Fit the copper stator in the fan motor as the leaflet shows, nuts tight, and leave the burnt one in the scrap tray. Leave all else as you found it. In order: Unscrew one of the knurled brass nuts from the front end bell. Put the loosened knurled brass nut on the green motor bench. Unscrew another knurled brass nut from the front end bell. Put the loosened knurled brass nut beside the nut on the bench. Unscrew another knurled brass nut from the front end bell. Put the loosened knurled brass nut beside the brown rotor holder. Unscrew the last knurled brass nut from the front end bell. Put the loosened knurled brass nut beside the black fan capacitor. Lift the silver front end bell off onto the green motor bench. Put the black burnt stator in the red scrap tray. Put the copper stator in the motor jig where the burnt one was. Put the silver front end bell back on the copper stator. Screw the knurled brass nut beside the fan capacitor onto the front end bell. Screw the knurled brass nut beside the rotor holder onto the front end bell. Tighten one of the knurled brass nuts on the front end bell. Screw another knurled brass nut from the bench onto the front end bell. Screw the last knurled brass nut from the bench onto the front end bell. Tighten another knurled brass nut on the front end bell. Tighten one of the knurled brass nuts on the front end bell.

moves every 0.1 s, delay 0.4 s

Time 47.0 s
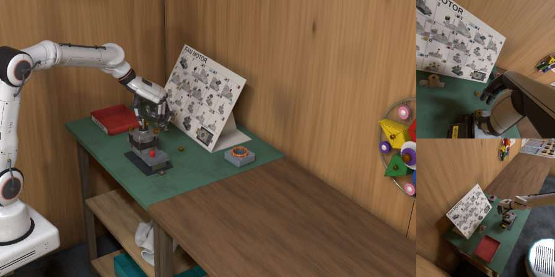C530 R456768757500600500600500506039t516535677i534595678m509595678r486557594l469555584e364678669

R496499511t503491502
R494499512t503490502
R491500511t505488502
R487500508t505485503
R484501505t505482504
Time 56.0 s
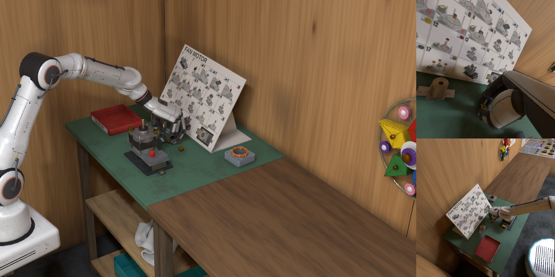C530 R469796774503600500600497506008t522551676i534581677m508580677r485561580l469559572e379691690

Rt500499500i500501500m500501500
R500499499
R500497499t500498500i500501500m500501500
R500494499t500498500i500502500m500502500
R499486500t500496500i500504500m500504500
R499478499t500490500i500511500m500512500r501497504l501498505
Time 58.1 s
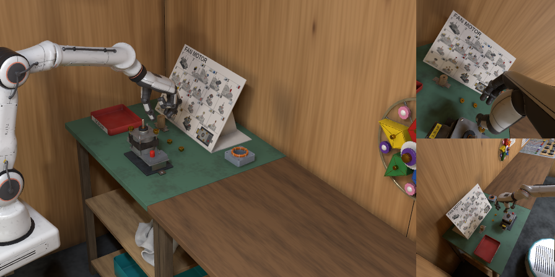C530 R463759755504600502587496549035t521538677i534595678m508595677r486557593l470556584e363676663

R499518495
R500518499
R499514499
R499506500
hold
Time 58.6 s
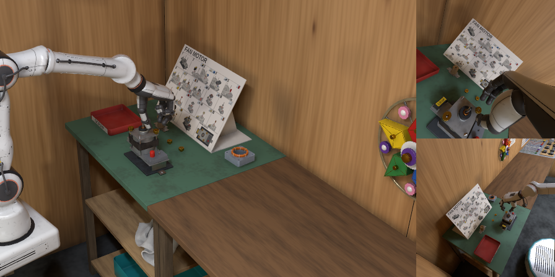C530 R460763745503600502574496567035t521538677i534595678m508595677r486557594l470555584e358675655

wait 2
Rt500506500i500495500m501496500
hold
Rt500505500i500495500m500496500
Rt500505500i500495500m500496500
Rt500504500i500495500m500496500
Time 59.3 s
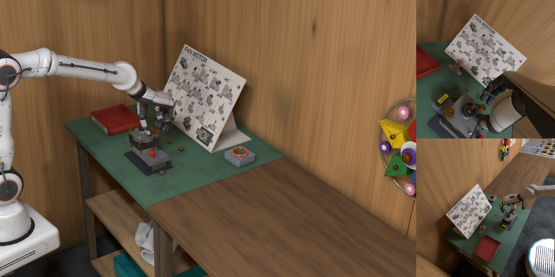C530 R460768745502600502575497566035t521538677i534595678m508595677r486557594l470555584e359675657

Rt500505500i500495500m500496500
Rt500505500i500495500m500496500
Rt500505500i500495500m500496501
Rt500500499i500499500m500496501
R500500499m500495500
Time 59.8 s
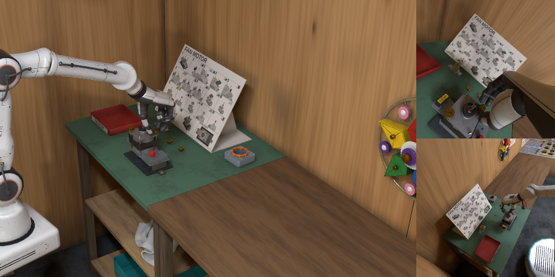C530 R460768745502600502575497566019t522546677i534586678m509588677r486557594l470555584e359675657

Rt500503499i499498499m500499499
Rt501516496i498492498m499495497r500500498l500500499
Rt502526492i497487496m499490495r500500496l501500496
Rt502526491i497486495m499489495r500500496
Rt504528489i497485494m499488494r500500496l501501496
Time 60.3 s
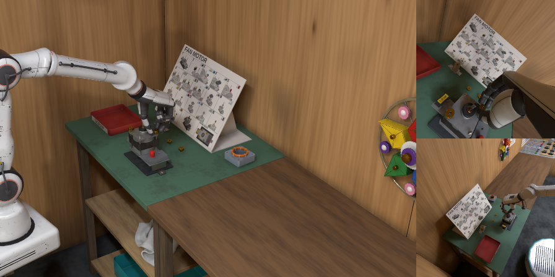C530 R460768745503600502575497566014t522548677i534583678m509582679r486557594l470555584e359675657

R500499499t504531488i497483494m499486494r500500496l501501496
R499500499500496500500t505534486i497482493m500485493r500500496
R500500499500488500500m500485493r500501496l500501497
R500500499500483500500r499501496l500501497
R500500499501481500500t504533487r499501496l500501497
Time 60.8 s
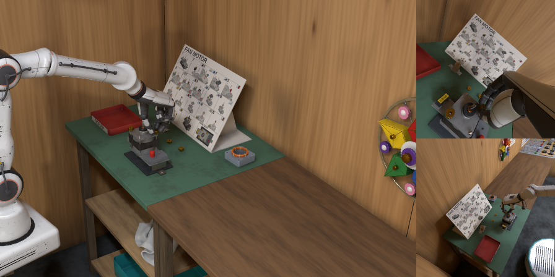C530 R459769745502600502575497567009t520551676i534582678m508581677r486557589l470556580e359675656

R499500499501481500500
R499501499500481501500r500502498l500501498
R499501500500480501500
R498501500500480501500t499531487r500502498l500501498
R498501499500481501500
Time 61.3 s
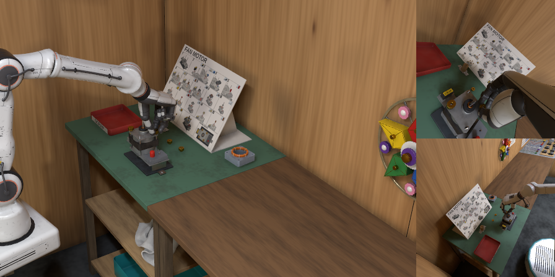C530 R459769745503600503558496582007t523552676i535580678m509580677r486557583l470558575e362675657

R497501499500481501500t496531487i495480492m500489494r499502499
R497501499500480501500
R497501499500480501500t494530487m500491495
R496501499500480501500
R496501499499480501500t493530487
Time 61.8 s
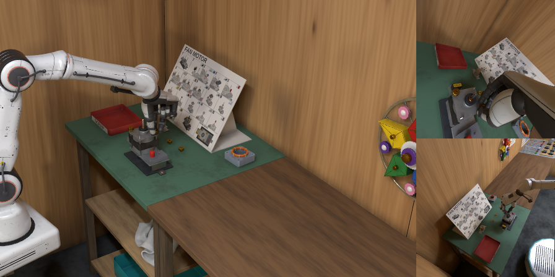C530 R460769745502600503525496597005t528553676i535582678m508577676r486560580l469559572e370677660

R496501499499484501500
R497501499500492501500i495483493m500485493
hold
Rt503531488
hold
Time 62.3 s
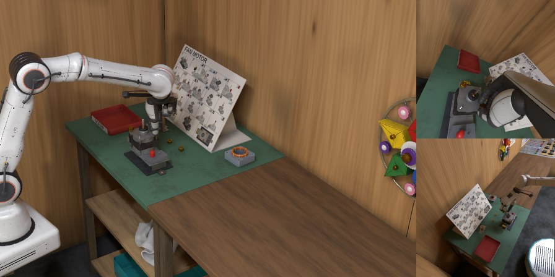C530 R460768745501600504489496599006t523553676i535581678m508581677r486561580l469559572e379681664

Rt501516495i498492498m499491497
Rt500501500i501500500m499500500
R498500499t500499500i500501500m500501500
Ri500502500m501502500
R499499500499500500500t500499499i499502499m501502499
R500497501t500498499i500503499m500502499
R501497500500504500500t501491500i500510500m500508500r500497504l501498505
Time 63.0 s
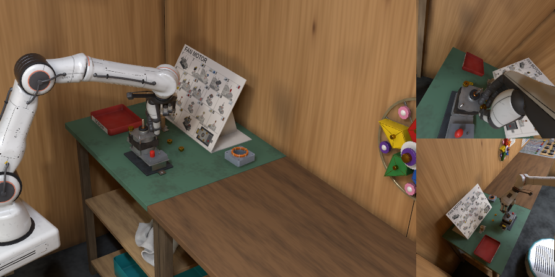C530 R460768745500600505482495598009t519551676i535580678m508583678r486561580l469559572e382682665

R500497499500511500500t502490501i499511501r501496505l500498504
R499498499500516500500t502493501i499507501m500504501r500500507l501498508
R499499499500517500500t501498500r500499505
R499499499500517499500l501500503
R499499499500517499500r500500503l500500502
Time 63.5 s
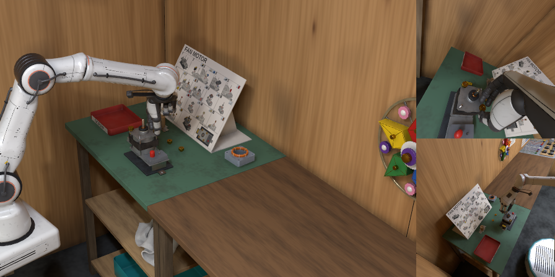C530 R460768745499600504486496599023t519544676i535588677m509590678r486559582l469558575e381682665

R499498499501517499500r500500503l500500502
R499498499501516499500r500500503l500500502
R498498499500516499500r500500503l501500502
R499499499500517499500r500500503
R499499499500517499500l501499502
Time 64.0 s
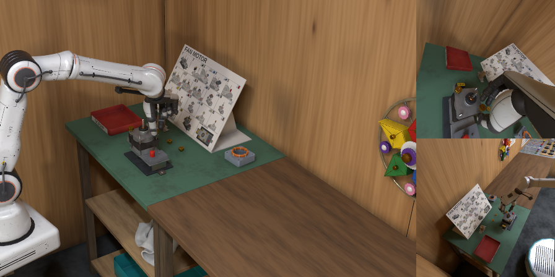C530 R460768745500600503518497598030t521541676i534592678m509592678r486558589l469556581e373678661

R499499499500516499500
R499499500500517500500
R499500500500517500500
R499500500500516499500
R498501500499516499500
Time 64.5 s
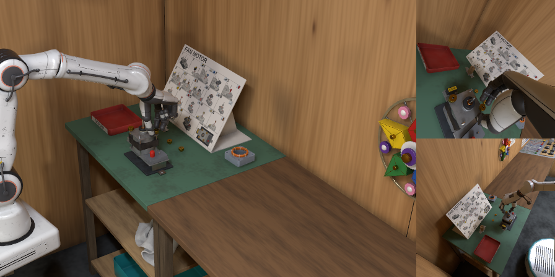C530 R460768745501600503548496588030t521541676i534592678m509592678r486558594l470556584e365676658

R499500500499513499500
R499500499500506500500
hold
R500500499
hold
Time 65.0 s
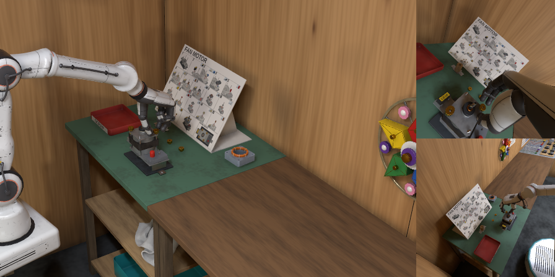C530 R459768745502600503573497568030t521541676i534592678m509592678r486557594l470555585e360675656

Rt500504500i500495500m500494499
hold
Ri500495500m500494500
Rt500503500i500495500m500496500
Rt500503500i500495500m500495500
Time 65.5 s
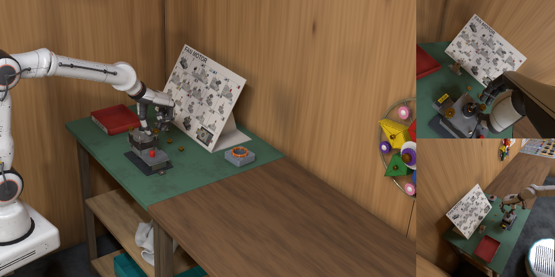C530 R459769745502600503575496566030t521541676i534592678m509592678r486557594l470555585e359675656

Rt500503500i500495500m500495500
Rt500503501i500499500m499500500
Rt500503500m500501499
Rt500505500
Rt501511497i498492498m500492498r500500498l500500498
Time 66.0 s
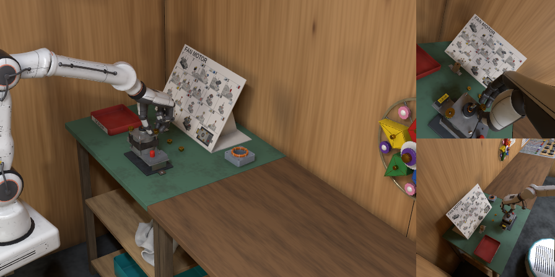C530 R459769745502600503575496566016t521546676i534584678m509584678r486557594l470555585e359675656

Rt502522492i497485495m499486495r500500496l501500496
Rt504532487i496480493m499481492r500500496
Rt504532487m499483492r500500496l501501496
Rt504532487i496481493r500500496l501501496
R499499499500496500500r500500496
R499500499500488500500r500501496l500501497
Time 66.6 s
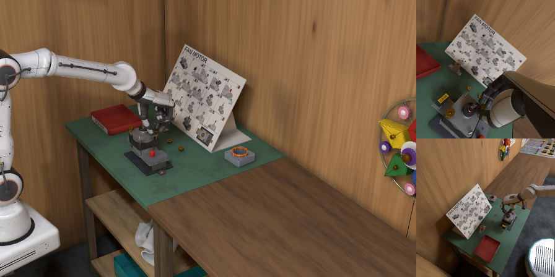C530 R459769745502600503575496566011t521550676i534583678m509582678r486557592l470555583e359675656

R499500499500483500500r499501496l500501497
R499500499500481500500
R499500499500480500500r499501496l500501497
R499501499500481500500
R498501499500481501500
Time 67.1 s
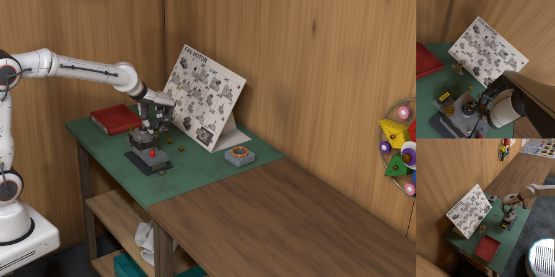C530 R459769745502600503569496572009t521551676i534582678m509581678r486557586l470557577e360675656

R498501498500480501500r500502499l500501499
R498501498500480501500
R498501498500481501500
R498501498499481501500m499483492r500502499
R498501498499481501500
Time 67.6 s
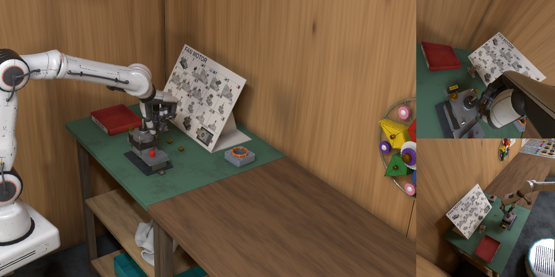C530 R459769745502600503539496592009t521551676i534582678m509581678r486558581l469558573e366676659

R498501498499481501500
R498501498500480501500t509531487
R498501498500485501500
R498501498499493501500
hold
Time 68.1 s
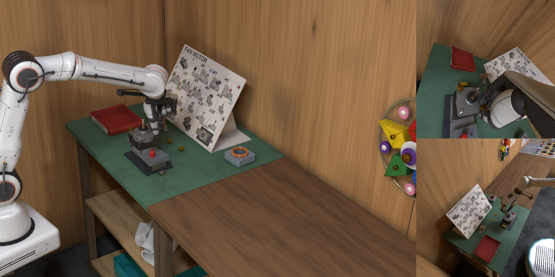C530 R459768745501600504503496600008t518552676i533580678m509582678r486561580l469559572e375679662

hold
R499500499498500500500t507524491i498488495m499487494
R500499502497500500500t502508498i499496499m500495499
R499499505497500500500t500499500i500501500m500501500
R498499507498501499500i499502500m500502500
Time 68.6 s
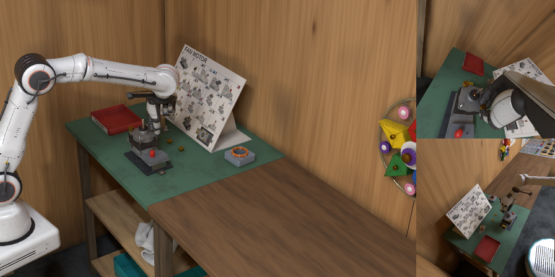C530 R460768745500600504482496598008t518551676i533580678m509582678r486561579l469559572e382682665

R498499511499508499500t500501499i500503500m500503500
R499499514499514500500t500502499i500503500m500504500
R504499512500517500500t502502498i500507500m500506500r500499502l500499502
R509500508501518500500t505501498i500512500m500511500r500500505
R511500508501518499500t507502498i500511500r500499506l501497507
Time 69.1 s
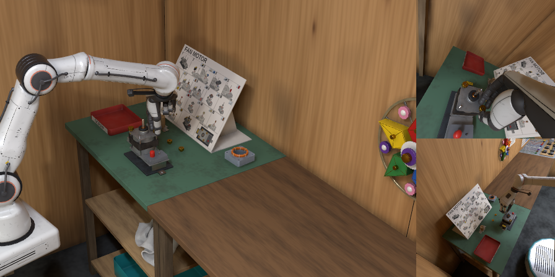C530 R460768746500600501482499598015t518545677i534580678m509582678r486561579l469559572e382683666

R510499509500518499500t507504498r500495507l501499504
R506498509500518499500t506506499r500496506l501498507
R501498507501518499500t507508499r500498506l501499506
R494498503501517499500r500501505l501499505
R490498501501516499500t508505500r500500503
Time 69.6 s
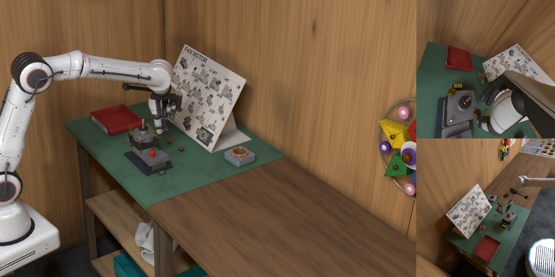C530 R464769751499600500511500599039t518533677i533593678m509593678r486561584l469557576e379681666

R486499500500511500500t510501501
R483499501t514498502r500500501
R481499498t519495502
R481498494t523492503
R484498492t525488504
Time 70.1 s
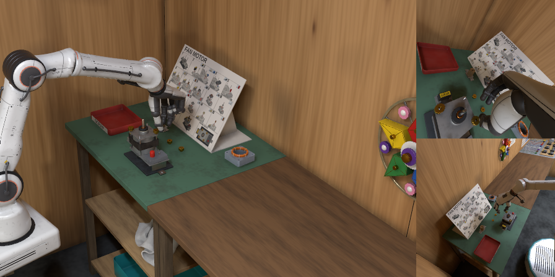C530 R465768754500600500541500591032t514542674i534595678m509595678r486557593l470555584e373679665

R488498492t526482506
R493498493t528477506
R498500495t530472506
R497503497t531470506
Rt529476503
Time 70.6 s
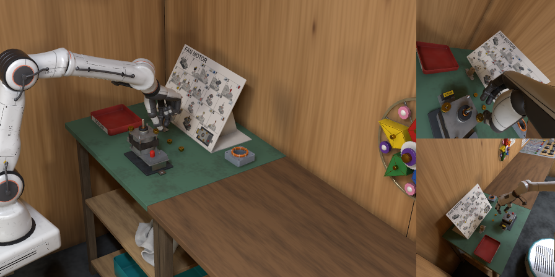C530 R462768751502600500542499591020t508554671i534595678m509595678r486557594l470555584e369677662

Rt509490501
Rt494506500
Rt491511500
R498498497501504499500t485513499
R497498495501509499500t487508499
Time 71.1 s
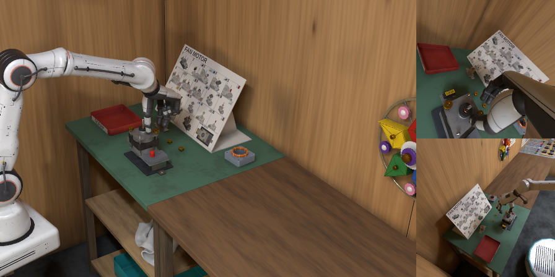C530 R461768750500600500544500590048t540526678i533595678m509595678r486557594l470555584e369678662

R497498493501513499500
R497498493501515499500t492504499
R496498492501516499500
R496498492501515499500
R496499494501512499500t501500500
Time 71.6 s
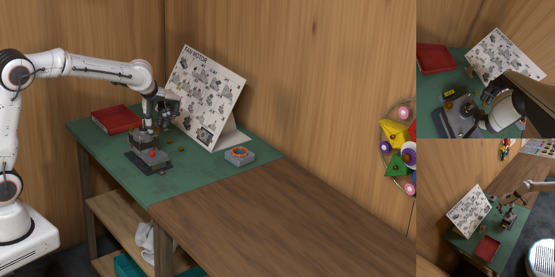C530 R461768749500600501550499587039t527535677i533595678m509595678r486557594l470555584e367677661

R497501496500509499500
R498501497500505499500t502499500
R499500499
hold
hold
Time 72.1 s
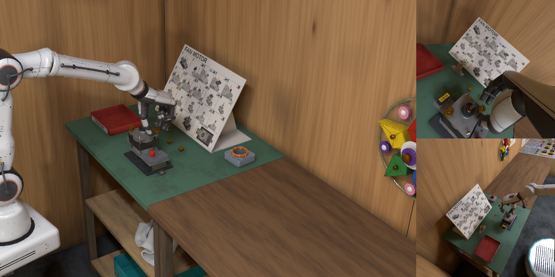C530 R460768745502600503572497570035t519539677i533595678m509595678r486557594l470555584e360675657

Rt500503500i500498500m500497500
Rt500505500i500496500m500495500
Ri500496500m500495500
Rt500504500i500496500m500495500
Rt500504500i500496500m500495500
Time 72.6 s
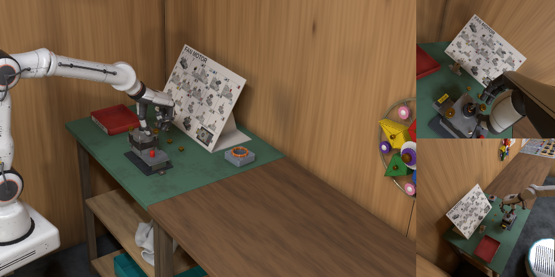C530 R459769745503600503575496566036t521538677i533595678m509595678r486557594l470555584e359675656

Rt500504500i500496500m500495500
Rt500504500i500496500m500495500
Rt500504500i500496500m500495500
Rt500504500i500496500m499500500
Rt500504500i500495500m500501499
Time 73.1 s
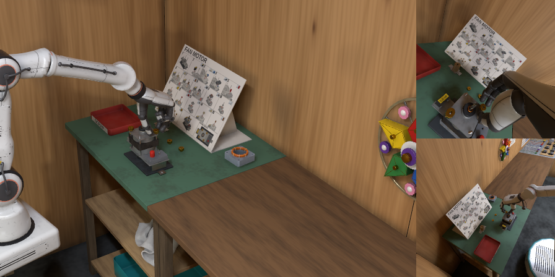C530 R459768745503600503575496566023t521544677i534589678m509587678r486557594l470555584e359675656

Rt500499500i500495500
Rt501511496i499495498m500492497r500500498l500500499
Rt502522492i498491496m499487495r500500496l501500496
Rt502521493m499488496r500500496l501501496
Rt502522492i498490496m499489496r500500496l501501496
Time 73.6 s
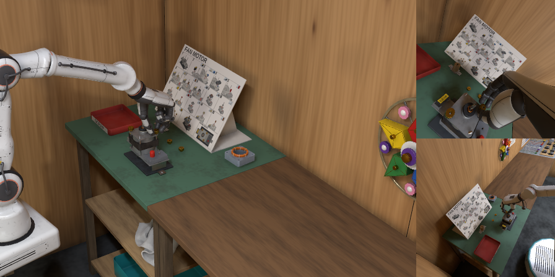C530 R459768745503600503575496566014t522549677i534584678m509585678r486557594l470555584e359675656

R500499499t502522492r500500496l501501496
R500499499500499500500t502523492i498489496m500489495r500500496
R500500499500492500500t502523492r499501496l500501497
R500500499499484500500t502524491i497488496r499501496l500501497
R499500499500481500500t503526490i497487495m499488494r500501496l500501497
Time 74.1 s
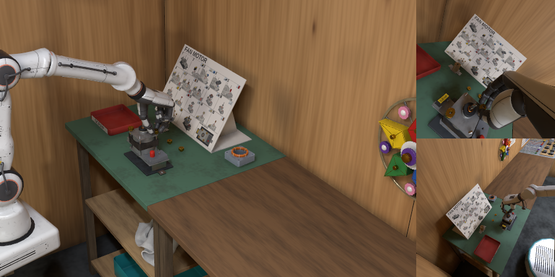C530 R459769745503600503575496566009t522551676i534582678m509581677r486557589l470556580e359675656

R499501499500481501500t503529489i497486495m499486494r500501497l500501497
R499501499500481501500t503531487i497485494m499485493r500502497
R499501499500481500500l500501498
R499501499501480501500r499502499l500501499
R499501499500480501500t504530488r499502499
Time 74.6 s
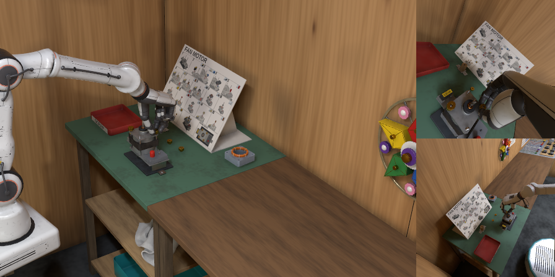C530 R459769745503600502561496580008t522552676i534582677m509581677r486557583l470558575e361675657

R499501499500481501500
R498501499500481501500
R498501499500481501500
R498501499499480501500
R498501498499480501500
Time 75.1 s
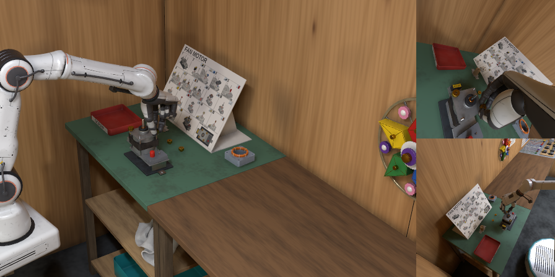C530 R459769745502600503528496596008t521552675i534582677m509581677r486560580l469560572e369677660

R498502498500482501500
R498502498500489501500
hold
hold
R498500500498500501500t504523492i497489496m499489495
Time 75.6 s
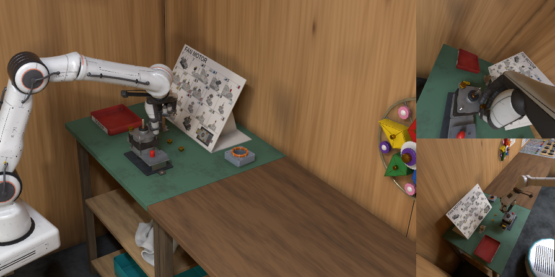C530 R460768745501600504491496600008t520552675i534581677m509582677r486561580l469560572e378681664

R499500503497500500500t501508498i499496499m500496499
R499500506497500500500t500499500i500501500m500501500
R498499508497502500500m500502500
R498500512498508500500t500501499i500503500m500503500
R499500514500514500500t500503498i500503500m500503500
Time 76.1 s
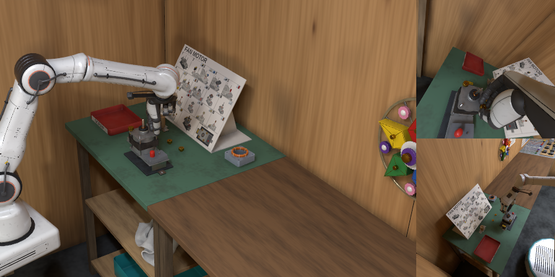C530 R460768745500600504481496598008t520552676i534581677m509581677r486561580l469560572e382682665

R504500511501517500500t501503498i500506500m500507500r500499502l500499502
R509500508501518499500t502502498i500511501m500511501r501496505
R511500509501518499500t503505498r500498508l501497507
R510500510501517499500r500499506l502496506
R506499509500517499500t504509498m500502500r500500503l501498507
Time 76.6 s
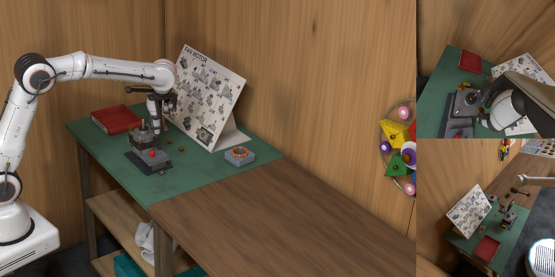C530 R460768749500600500492500600025t519537678i533584677m509584677r486561580l469560572e381682666

R501498507500518499500r500500503l501499505
R495498504501518499500t506508499r500500503l500501504
R490498501501516499500r500500503l500500502
R486499499500511500500t508501501r500500503l500500501
R483499500500505500500t511496502r500500503l501500501
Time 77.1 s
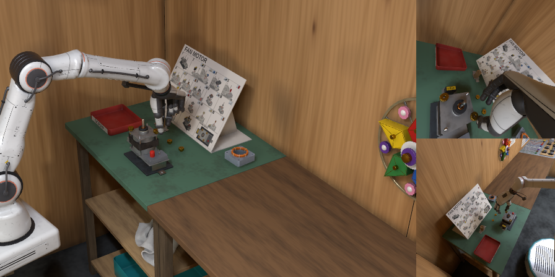C530 R466769753499600500523501597038t518535676i534594678m509595678r486558588l470555580e378681666

R483499496t512489504
R488500491t506487503
R494499489t501489502
R500500490t498493501
R506501492t497492501
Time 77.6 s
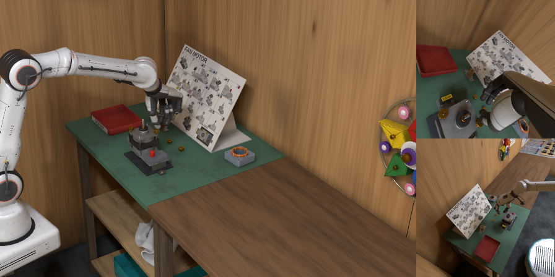C530 R462768755500600500544500590024t522550674i534595678m509595678r486558593l470555584e371678664

R510500495t496496501
R508499498t495500500
Rt494503500
R502499499t493506499
Rt494507499
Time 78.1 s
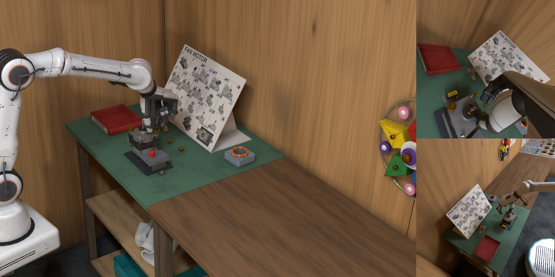C530 R460768750500600500544500590038t526536677i534595678m509595678r486558594l470556585e368677661

Rt494509498
R504499500t495510498
R509499499t496511498
R513499502t497512498
R513499507t499513497
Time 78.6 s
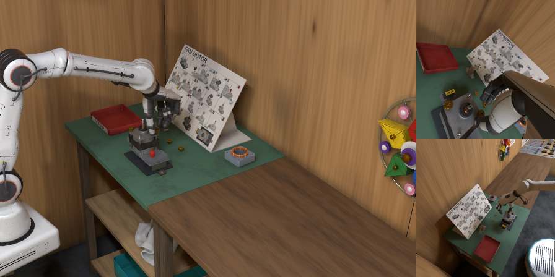C530 R461768750500600500545500590042t523531678i534595678m509595678r486558594l470556585e369677662

R507499510t502511498
R501499510t504508498
R495498507t504502500
R489498504t504499500
R486499502t504496501
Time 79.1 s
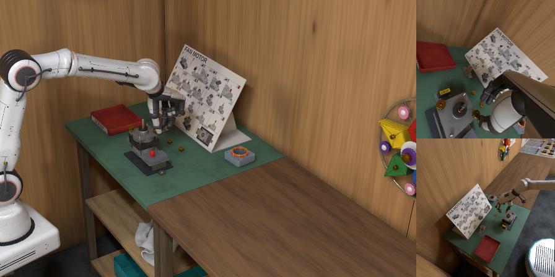C530 R466768750500600500544500590035t516538676i534595678m509595678r486558594l470556585e373679664

R485499501t506493502
R485499497t506488504
R487500492t504486504
R490501489t503483504
R497503488t500482503
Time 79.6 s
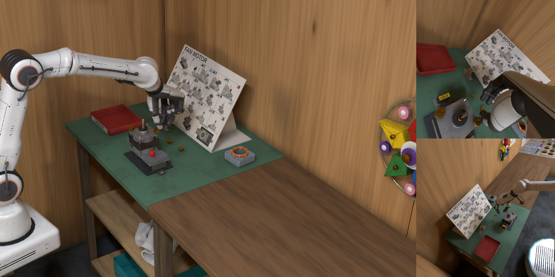C530 R464768754501600500544500590024t518550673i534595678m509595678r486558594l470556585e372679664

R505501490t498488502
R510500494t498495501
R512498496t498504499
R511499498t498507499
R512499501t497509498
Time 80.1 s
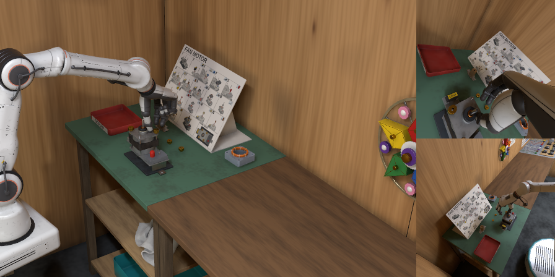C530 R459768751501600500544500590038t525536677i534595678m509595678r486558594l470556585e367677661

R513498506t497511498
R509499509t498514498
R502499510t501514498
R494499508t503510498
R488498506t504506499
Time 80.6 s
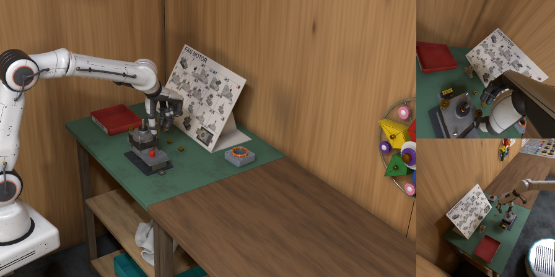C530 R464768749500600500544500590045t522529678i534595678m509595678r486558594l470556585e371678663

R485499503t505502500
R484499502t507497501
R484499498t508492502
R485501493t506488503
R490501489t503485504
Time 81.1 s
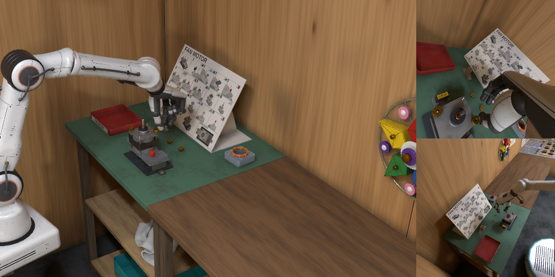C530 R465768753500600500544500590028t516546674i534595678m509595678r486558594l470556585e373679665

R497500488t499484503
R504499491t498490502
R510500494t497493501
R512499497t497497500
R512499498t497501500
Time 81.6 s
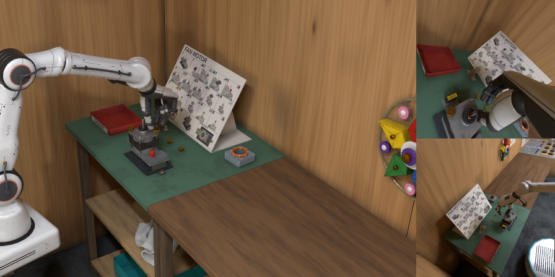C530 R459768752501600500544500590031t526543676i534595678m509595678r486558594l470556585e368677662

R512499501t496504499
R512499506t496508499
R508499509t497510498
R502499510t500512498
R494498508t502511498
